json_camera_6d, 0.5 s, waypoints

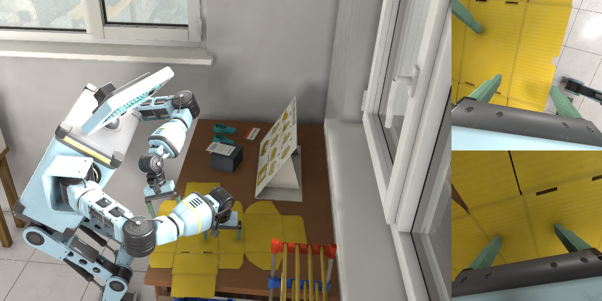R -14 314 1763, 1 71 71, -100 -2 3, 110. L -224 240 1842, 26 92 29, -96 22 16, 100. Base. Camera 1253, -1 -83 -55
{"right": {"position": [-0.014, 0.314, 1.763], "rotation": [-0.036, 0.706, -0.707, -0.999, -0.018, 0.033], "gripper": 0.110}, "left": {"position": [-0.224, 0.240, 1.842], "rotation": [-0.089, 0.323, -0.942, -0.962, 0.216, 0.165], "gripper": 0.100}, "base": [0.000, 0.000, 0.000]}

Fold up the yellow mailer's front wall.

{"right": {"position": [-0.014, 0.322, 1.768], "rotation": [-0.036, 0.707, -0.707, -0.999, -0.017, 0.034], "gripper": 0.110}, "left": {"position": [-0.220, 0.264, 1.856], "rotation": [-0.091, 0.322, -0.943, -0.962, 0.216, 0.166], "gripper": 0.100}, "base": [0.000, 0.000, 0.000]}
